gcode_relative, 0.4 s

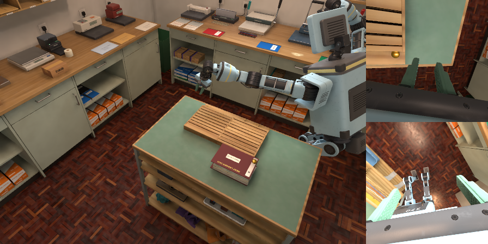R 382 -202 434, 0 0 -100, 0 -100 0, 110. L 587 701 150, 19 17 -97, 92 30 24, 32. Base. Camera -545 1513 1166, 62 -37 -69, -52 -86 0

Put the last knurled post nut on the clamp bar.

T2 G91 G1 X-18.1 Y-8.9 Z-24.2 A-3.2 B2.7 C3.1 S31.6
